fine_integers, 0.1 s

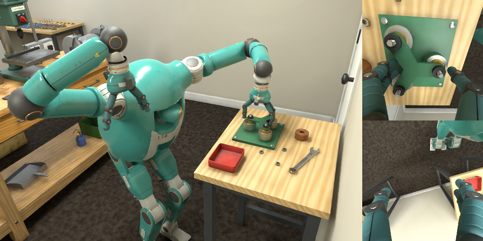R 280 -300 1161, 0 0 -100, 0 100 0, 126, tips 0 -75 146, 12 74 147, -12 74 147. L 410 294 928, -3 1 -100, -97 -26 2, 102, tips 0 60 146, 12 -59 147, -12 -58 147. Base. Camera 957 -749 1591, -61 62 -50, 73 68 -5
28049,-29954,116085,2,31402,36,12610,0,-7490,14558,1151,7365,14673,-1152,7365,14673,41008,29387,92818,24826,-19100,-437,10152,0,6023,14569,1152,-5891,14699,-1151,-5786,14687,0,0,0

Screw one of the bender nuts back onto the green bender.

28045,-29953,116099,2,31399,36,12610,0,-7487,14559,1151,7360,14675,-1152,7360,14675,40999,29380,92820,24820,-19098,-445,10243,0,5993,14569,1152,-5947,14686,-1151,-5939,14672,-2,0,0
